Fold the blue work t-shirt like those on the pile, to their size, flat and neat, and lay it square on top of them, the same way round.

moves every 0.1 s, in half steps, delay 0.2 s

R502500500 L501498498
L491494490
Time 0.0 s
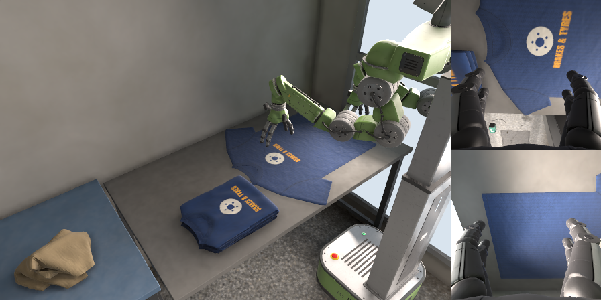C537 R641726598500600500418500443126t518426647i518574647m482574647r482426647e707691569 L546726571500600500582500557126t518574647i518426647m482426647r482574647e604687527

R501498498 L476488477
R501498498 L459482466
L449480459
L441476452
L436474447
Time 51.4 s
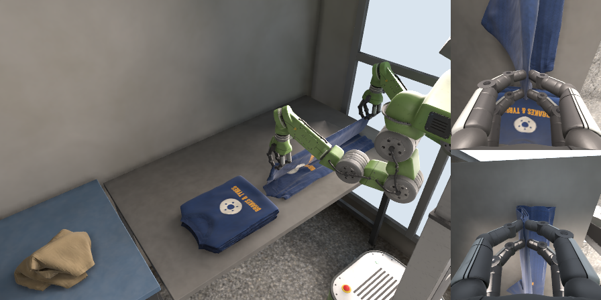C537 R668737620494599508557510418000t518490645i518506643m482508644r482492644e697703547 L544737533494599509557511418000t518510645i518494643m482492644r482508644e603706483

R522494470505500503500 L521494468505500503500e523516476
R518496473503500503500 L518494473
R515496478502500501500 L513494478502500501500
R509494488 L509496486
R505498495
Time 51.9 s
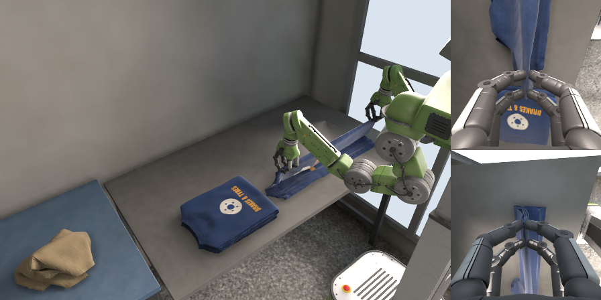C537 R673736613491599513557516419000t518490645i518506643m482508644r482492645e700708539 L548736526491599513557515419000t518510645i518494643m482492644r482508644e609709477

hold
hold
hold
hold
hold
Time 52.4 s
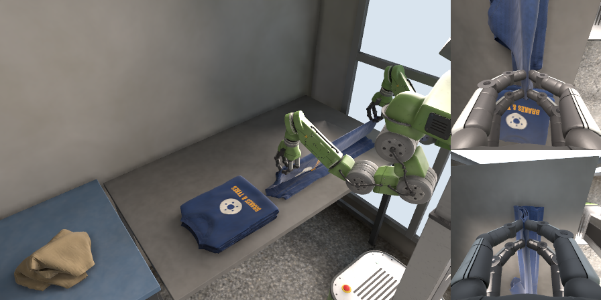C537 R674736612491599513557515419000t518490645i518506643m482508644r482492645e700708538 L549736525491599513557515419000t518510645i518494643m482492644r482508644e609709476

hold
L500500498
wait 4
R502492500 L501492498
R502480500e497496507 L501480498e500482498
R502470500e499486506 L501470498e500474500
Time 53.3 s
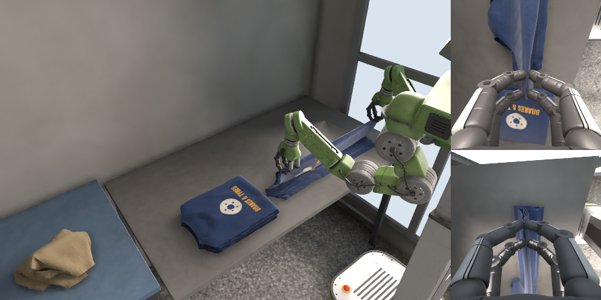C537 R674736612491599513556515419000t518490645i518506643m482508644r482492645e700708539 L549736525491599513557515419000t518510645i518494643m482492644r482508644e609709476

R501468498e500476502 L501468498e500472500
R501470498e500472500 L500470498e500472500
R501470498e500472500 L500470498e500472500
R502472500e500474500 L500470498e500474500
R502474500e500474500 L501472498e500476500
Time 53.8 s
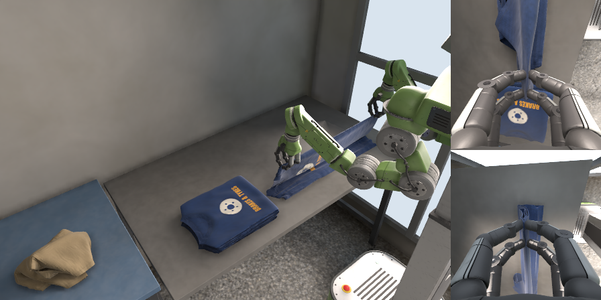C537 R674728612491599513556516419000t518490645i518506643m482508644r482492645e700702539 L549728525491599513557515419000t518510645i518494643m482492644r482508644e609702476

R502474500e500476500 L501474498e500476500
R501474498e500476500 L501474498e500476500
R501474498e500476500 L501474498e500476500
R501476498e500478500 L501476498e500476500
R502476500e500478500 L500478498e500478500
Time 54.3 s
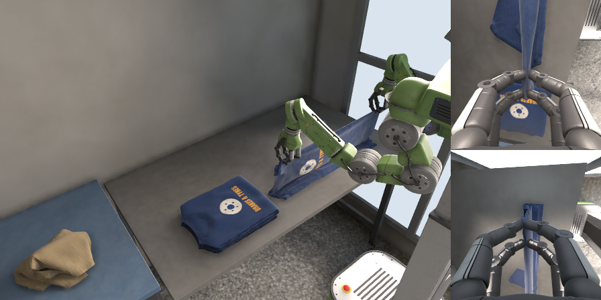C537 R674721612491599513557515419000t518490645i518506643m482508644r482492645e700695539 L549722525491599513557515419000t518510645i518494643m482492644r482508644e609695476

R502476500e500478500 L500476500e500478500
R502476500e500478500 L502474500e500478500
R501476498e500480500 L501476498e500478500
R501482498e500484500 L501482498e501484498
Re501490498 Le501492498
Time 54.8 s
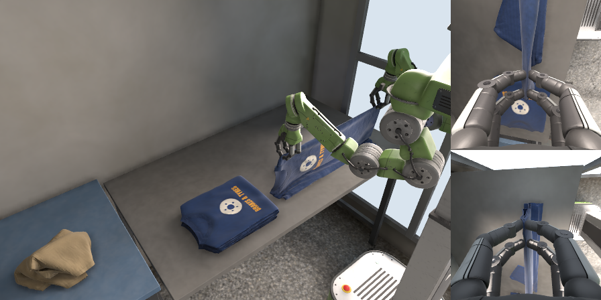C537 R674716612491599513557515419000t518490645i518506643m482508644r482492645e700690539 L549716525491599513557515419000t518510645i518494643m482492644r482508644e609689476

hold
hold
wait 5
L500500498
R499504504 L497504503
R494510510 L494510508
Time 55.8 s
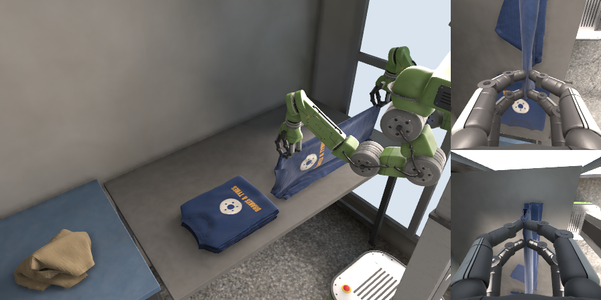C537 R674715612491599513557516419000t518490645i518506643m482508644r482492645e700688539 L549715525491599513557515419000t518510645i518494643m482492644r482508644e609688476

R491516512 L493514512
R491518514498500499500 L491516514498500500500
R491518514 L490518517
R489520515 L490520517500500498500
R488522517500500500500 L488522517500500498500
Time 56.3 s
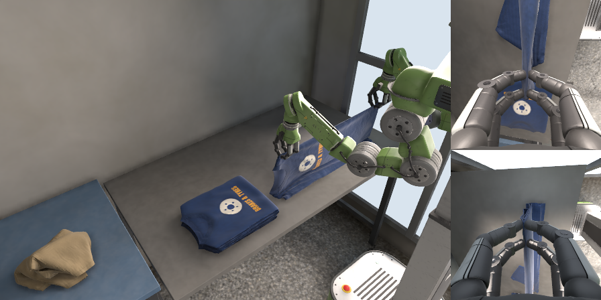C537 R672718615492599511557514419000t518490645i518506643m482508644r482492645e699690543 L547718528491599512557514419000t518510645i518494643m482492644r482508644e607690479

R488522519 L488522517
R486522520498500499500 L486524518498500500500
R486524520 L486524520
R487526522 L485526522498500499500
R487528522500500500500 L485528522
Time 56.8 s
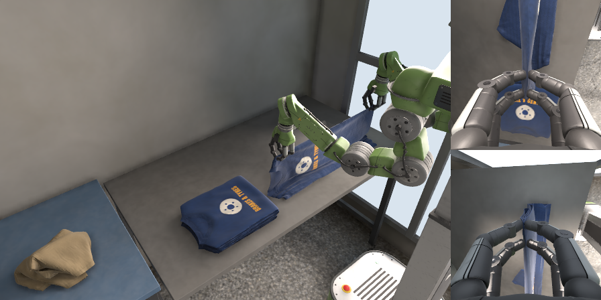C537 R668725620493599510557512419000t518490645i518506643m482508644r482492645e696693548 L543725533493599510557512419000t518510645i518494643m482492644r482508644e603693483

R485528522 L485528522
R485528522500500498500 L485528522500500500500
R485528524500500498500 L485528524
R483530525 L483530525
R483532525e490500519 L483530525500500500500
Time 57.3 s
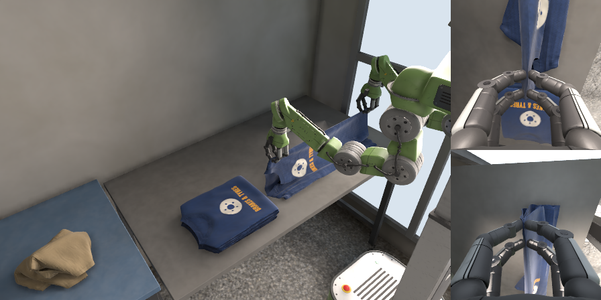C537 R664732627494599508557510418000t518490645i518506643m482508644r482492645e693696554 L539732539494599509557510418000t518510645i518494643m482492644r482508644e598695487

R483532525 L483532525
R483530525500500500500 L483530525
R485532524 L485532522
R483530525 L483530525498500500500
R483532525 L483532525
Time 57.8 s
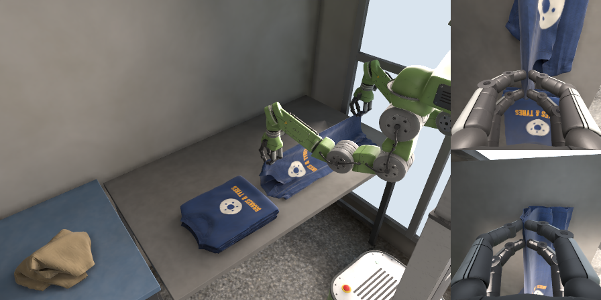C537 R659741633495600507557509418000t518490645i518506643m482508644r482492645e690697560 L534741546495600508557510418000t518510645i518494643m482492644r482508644e594697492

R483530525 L483530525
R483532525500500500500 L483532525
R483530525 L483530525
R485530524 L485530524
R485530524 L485528524
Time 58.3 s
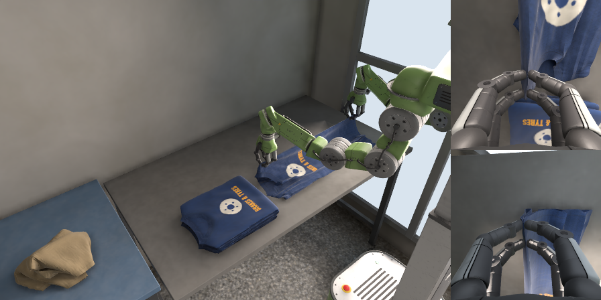C537 R654750640495600507557508418000t518490645i518506643m482508644r482492645e687697566 L529750553495600507557508418000t518510645i518494643m482492644r482508644e589697498

R485528524 L485528522
R485528522 L485528522
R485526522 L485528522
R487526522 L485526522
R487524522 L485524522
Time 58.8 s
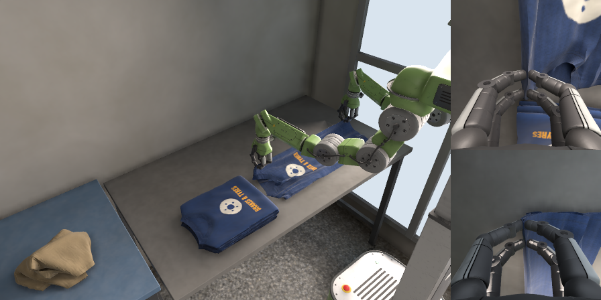C537 R650758647495600507557508418000t518490645i518506643m482508644r482492645e683696572 L525758559495600507557508418000t518510645i518494643m482492644r482508644e584695503

R486522520 L486520520
R484518520 L486518520
R486516520 L486518520
R488516519 L488516519
R490516517 L490514517
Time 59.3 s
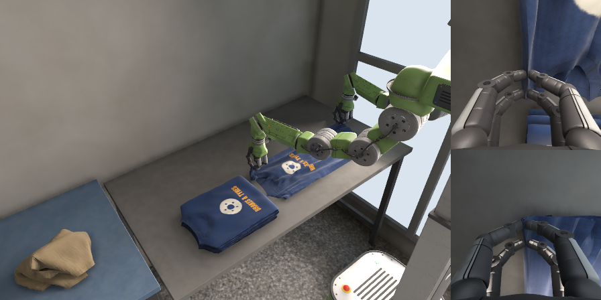C537 R645764653495600507557508418000t518490645i518506643m482508644r482492645e680692579 L520764565495600507557508418000t518510645i518494643m482492644r482508644e579691509

R490514517 L490512517
R491510514e485460530 L489512515e475460526
R493508512 L493508512
R495504505 L497504505
hold
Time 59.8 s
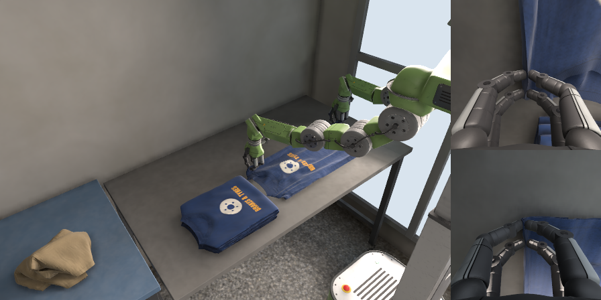C537 R642769658495600507557509418000t518490645i518506643m482508644r482492645e676685586 L517769570495600507557509418000t518510645i518494643m482492644r482508644e573684514

hold
hold
hold
hold
R503496495 L503496497
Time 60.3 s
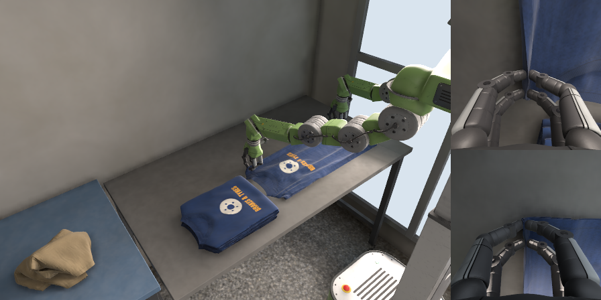C537 R641769658495600507557509418000t518490645i518506643m482508644r482492645e676684586 L516769571495600507557509418000t518510645i518494643m482492644r482508644e573683515

hold
hold
R503496495 L505496495
hold
hold
